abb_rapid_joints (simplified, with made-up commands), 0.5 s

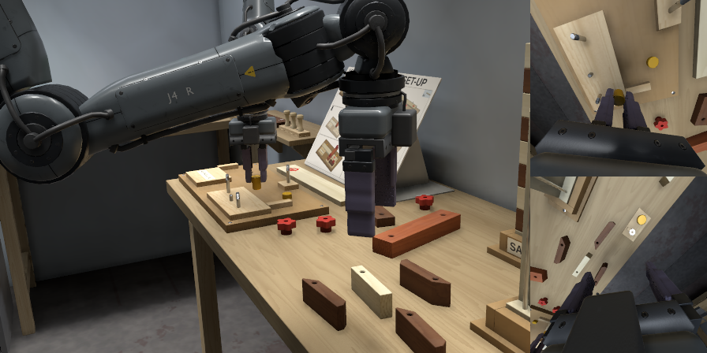R joints 12 -4 -27 97 6 -110 22, 452 -49 999, 0 0 -100, 0 -100 0, 94. L joints 6 91 -86 125 -11 -33 25, 81 413 891, 0 0 -100, 95 31 0, 21. Torso joints 755. Base. Camera 610 -675 1222, -41 87 -27, 91 41 -6
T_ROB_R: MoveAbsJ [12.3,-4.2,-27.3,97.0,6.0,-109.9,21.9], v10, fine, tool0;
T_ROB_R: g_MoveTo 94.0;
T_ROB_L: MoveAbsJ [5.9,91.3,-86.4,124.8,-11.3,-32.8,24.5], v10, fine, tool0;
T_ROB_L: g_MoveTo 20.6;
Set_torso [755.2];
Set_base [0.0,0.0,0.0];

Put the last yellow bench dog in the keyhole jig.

T_ROB_R: MoveAbsJ [12.3,-4.1,-27.4,97.0,6.0,-109.9,22.0], v10, fine, tool0;
T_ROB_L: MoveAbsJ [-1.8,98.8,-94.9,110.4,6.8,-11.8,29.6], v400, fine, tool0;
T_ROB_L: g_MoveTo 0.0;
Set_base [0.0,0.2,0.0];
